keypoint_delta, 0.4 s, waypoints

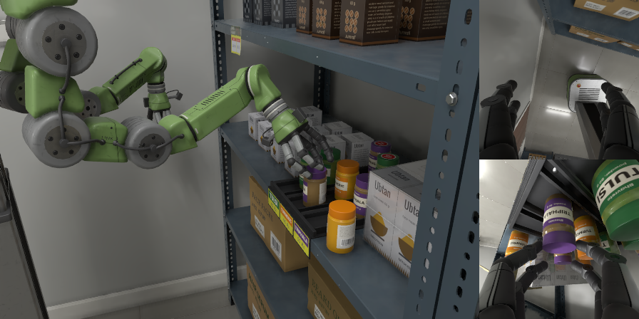R 172 389 877, 58 72 -39, 56 0 83, 47, tips 19 -31 147, 18 32 147, -18 27 147, -18 -27 146. L -294 459 1361, 0 100 0, 49 0 -87, 126, tips 18 74 147, 18 -74 147, -18 -74 147, -18 74 147. Base. Camera 496, -2 39 92, 100 4 0

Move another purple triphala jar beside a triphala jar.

R500497500510500516490500486t500537483i500447471m500455476r500545476 L499500499501500501501499501 B499500500
